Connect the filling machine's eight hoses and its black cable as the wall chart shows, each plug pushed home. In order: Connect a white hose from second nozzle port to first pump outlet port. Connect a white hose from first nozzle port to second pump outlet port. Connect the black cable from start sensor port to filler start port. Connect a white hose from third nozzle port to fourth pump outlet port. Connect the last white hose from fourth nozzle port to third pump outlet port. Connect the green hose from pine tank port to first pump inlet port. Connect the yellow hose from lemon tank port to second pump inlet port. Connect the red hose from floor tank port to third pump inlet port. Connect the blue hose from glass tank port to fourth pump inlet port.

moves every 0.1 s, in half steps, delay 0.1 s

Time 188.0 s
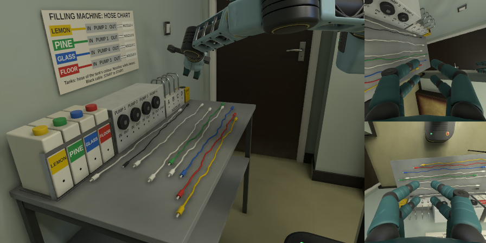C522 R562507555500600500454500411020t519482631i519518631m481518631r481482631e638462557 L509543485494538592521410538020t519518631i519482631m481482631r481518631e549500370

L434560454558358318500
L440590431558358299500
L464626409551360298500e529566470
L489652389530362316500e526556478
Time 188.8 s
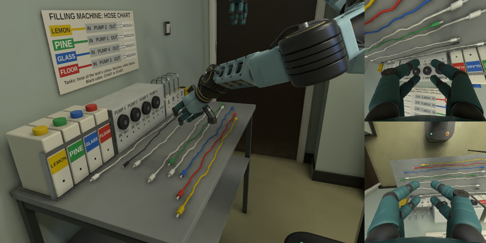C522 R562507555500600500454500411020t519482631i519518631m481518631r481482631e638462557 L499584453457578545431504428020t519518631i519482631m481482631r481518631e555517363

L577576397442458430500e488506519
L584552411448468436500e488506519
L581532425456478444500
L572516441463484452500
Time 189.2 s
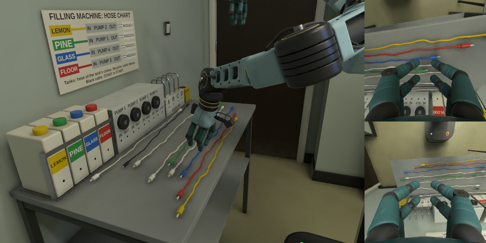C522 R562507555500600500454500411020t519482631i519518631m481518631r481482631e638462557 L513595436486598512450503414020t519518631i519482631m481482631r481518631e554518365

L558506455471490462500
L543502471479492473500
L525500482487496483500
hold
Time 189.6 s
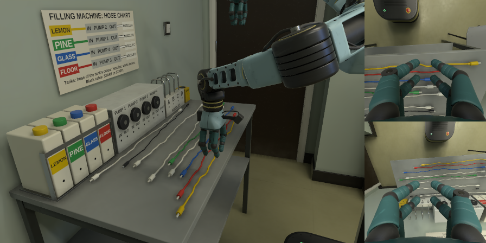C522 R562507555500600500454500411020t519482631i519518631m481518631r481482631e638462557 L521596430503600499454500411020t519518631i519482631m481482631r481518631e553518366

hold
hold
hold
R504500499
R500508494494494502500
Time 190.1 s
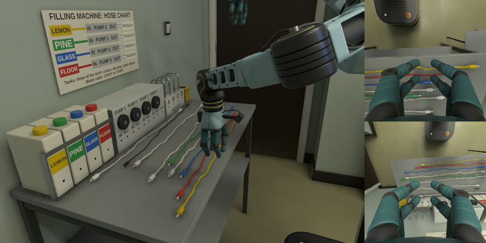C522 R562507555500600500454500411020t519482631i519518631m481518631r481482631e638462557 L521596430505600498455500411020t519518631i519482631m481482631r481518631e553518366

R491522482487486505500
R482540468476472509500
R471558451465460515500e489536521
R465570434453452524500e491546527
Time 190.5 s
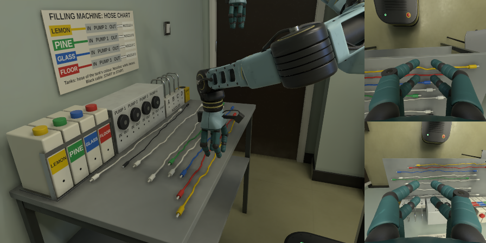C522 R560511551498600491464491407020t519482631i519518631m481518631r481482631e638465559 L521596430505600497455500411020t519518631i519482631m481482631r481518631e553518366

R459578419443446536500e494560534
R456578410435444548500e498576539
R453572407429448563500e501588542
R448562413430458575500e510598543
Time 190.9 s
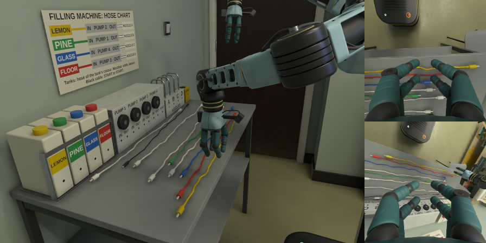C522 R550526534484586451505451413021t519482631i519518631m481518631r481482631e636477566 L521596430505600497455500411020t519518631i519482631m481482631r481518631e553518366

R445554431432476587500e518608542
R444550459440496593500e532614539
R445554497454520594500e545618535
R453566539473544589500e557614528
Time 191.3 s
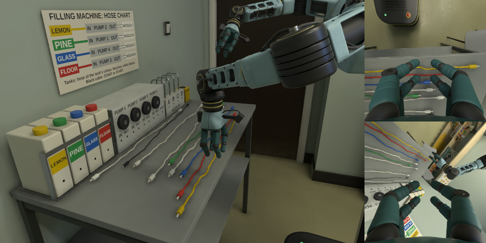C522 R540534524455547424542436435021t519482631i519518631m481518631r481482631e640495572 L521596430505600497455500411020t519518631i519482631m481482631r481518631e553518366

R467592583496564574500e570608521
R493626618517578551500e580600513
R524666640541584523500e581586506
R558700639559582491500
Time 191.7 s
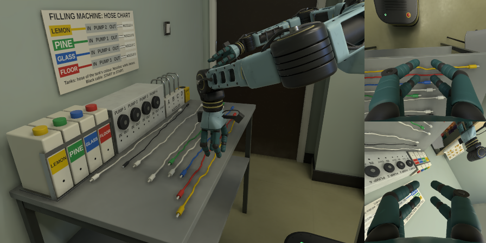C522 R535553542416526452533454417021t519482631i519518631m481518631r481482631e653512575 L521596430505600497455500411020t519518631i519482631m481482631r481518631e553518366

R576704613577568467500e557562494
R569672570587546453500e524554489
R565634542582526440500e498544488
R574602549549530424500e491524493
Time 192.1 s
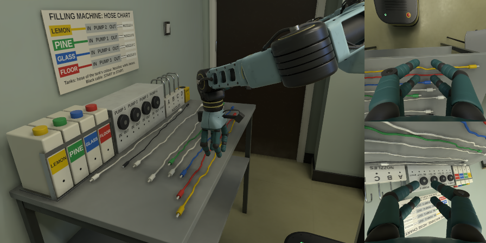C522 R546584558417556499498496400021t519482631i519518631m481518631r481482631e660522574 L522596430505600497455500411020t519518631i519482631m481482631r481518631e553518366

R596580564512546417500e491504499
R617560563488556415500e495486504
R628542540476554417500e495484504
R628526512471544421500
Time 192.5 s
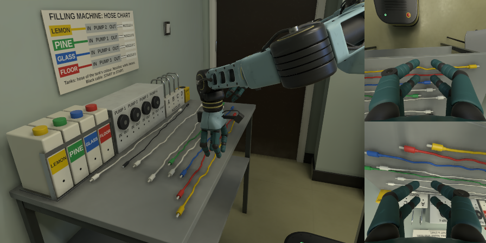C522 R564597569454587517471504404021t519482631i519518631m481518631r481482631e660521574 L521596430505600497454500411020t519518631i519482631m481482631r481518631e553518366

R618510490470532430500
R602498477471522438500
R583490471472516448500
R565486474476510460500
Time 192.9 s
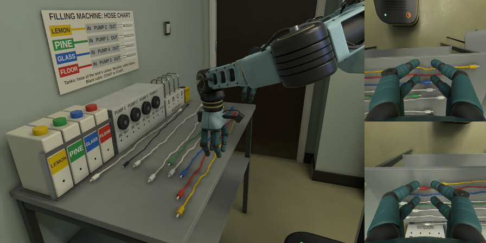C522 R583598566491599506457502410021t519482631i519518631m481518631r481482631e660519575 L521596430505600497455500411020t519518631i519482631m481482631r481518631e553518366

R545486479483506470500
R529490485489504483500
R514494493495502491500
hold
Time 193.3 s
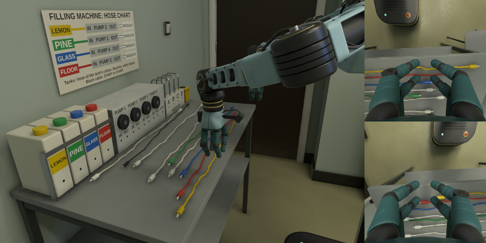C522 R589596563504600498454500411021t519482631i519518631m481518631r481482631e660519575 L521596430505600497455500411020t519518631i519482631m481482631r481518631e553518366

hold
hold
B501500500
B506501501
B514501501
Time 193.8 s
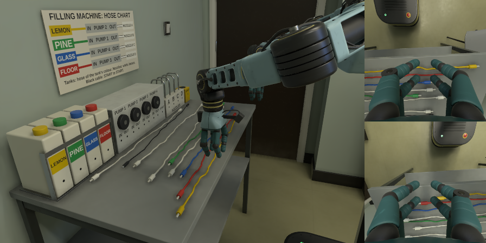C522 R589596564505600498454500411021t519482631i519518631m481518631r481482631e659519575 L521596430505600497455500411020t519518631i519482631m481482631r481518631e552518367

B523502502
B531503503
B538504504
B544504505
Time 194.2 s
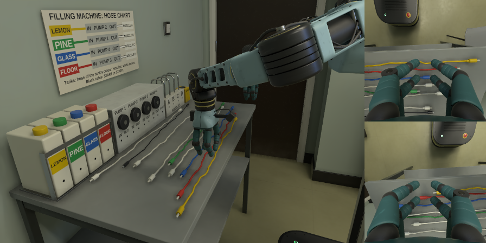C522 R579596567504600498455500411021t519482631i519518631m481518631r481482631e646519580 L512596433505600497455500411020t519518631i519482631m481482631r481518631e542518371

R501500497 B549505505
B553505505
B555505505
B556506506
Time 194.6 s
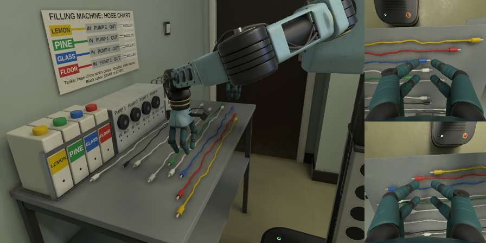C522 R557596574505600498456500410021t519482631i519518631m481518631r481482631e624519588 L492596438505600498456500410020t519518631i519482631m481482631r481518631e522518377

B556506506
B554505505
B551505505
B547505505
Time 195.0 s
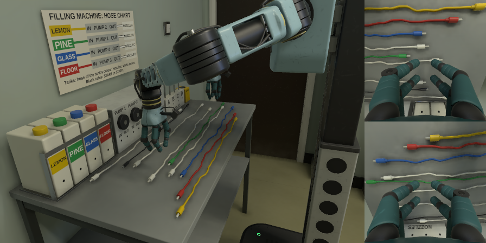C522 R533596581505600498458500409021t519482631i519518631m481518631r481482631e600519595 L470597444505600498458500409020t519518631i519482631m481482631r481518631e502518383

B542504504
L504498499 B535503503
B527502503
B519502502
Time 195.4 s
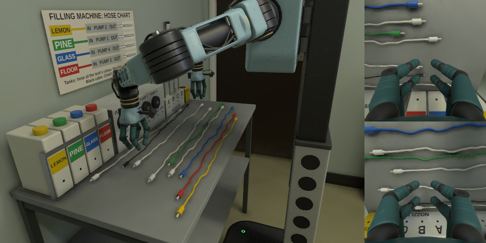C522 R516597585505600498459500409021t519482631i519518631m481518631r481482631e585519601 L454597449505600498459500409020t519518631i519482631m481482631r481518631e489518387

B511501501
hold
hold
hold
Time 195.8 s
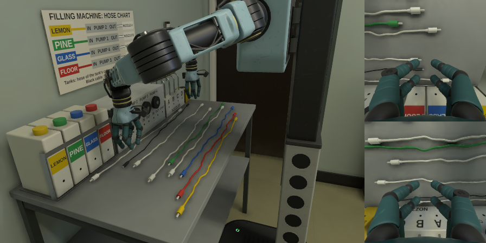C522 R512596587505600498459500409021t519482631i519518631m481518631r481482631e582519602 L451596449505600498459500409020t519518631i519482631m481482631r481518631e486518388

hold
R498500501
hold
hold
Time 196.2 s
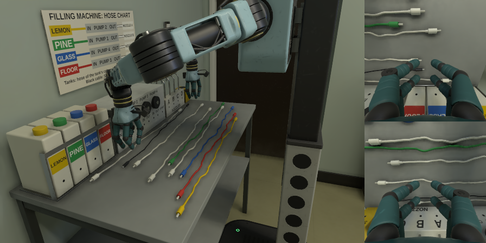C522 R512596586505600498459500409021t519482631i519518631m481518631r481482631e582519602 L451596449505600498459500409020t519518631i519482631m481482631r481518631e486518388

hold
E500501
E494516
E485541
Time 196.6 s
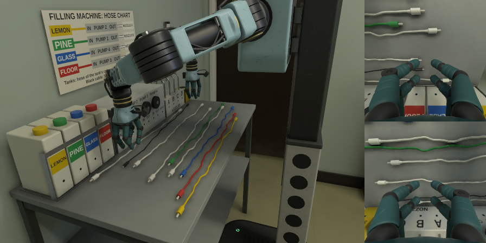C522 R512596586505600498459500409021t519482631i519518631m481518631r481482631e582519602 L451596449505600498459500409020t519518631i519482631m481482631r481518631e486518388

E477566
E474575
E479560
hold
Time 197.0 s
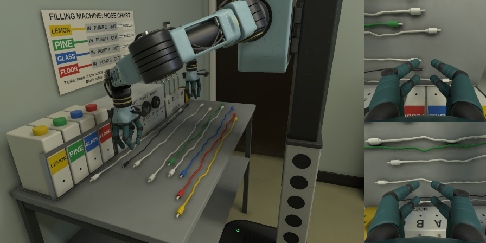C522 R512596587505600498459500409021t519482631i519518631m481518631r481482631e582519602 L451596450505600498459500409020t519518631i519482631m481482631r481518631e486518388

hold
hold
hold
hold
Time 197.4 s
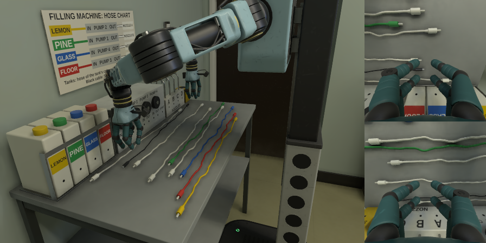C522 R512596587505600498459500409021t519482631i519518631m481518631r481482631e582519602 L451596449505600498459500409020t519518631i519482631m481482631r481518631e486518388

hold
R502500504 L499500498
R506506528502500504500 L487506486502500504500
R511514559503500507500 L474514472504500509500
R518522593505500511500 L455522454507500515500
R521526615506500513500 L446528443509500520500
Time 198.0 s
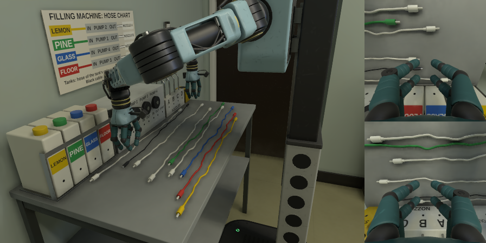C522 R513598593503600499459500409021t519482631i519518631m481518631r481482631e585518602 L448598447502600499459500409020t519518631i519482631m481482631r481518631e487518386

R523528628507500515500 L439530438510500522500
R522528626507500516500 L440530439510500522500
R520524612507500515500 L448526447508500518500
R516520589507500510500 L460520459505500515500
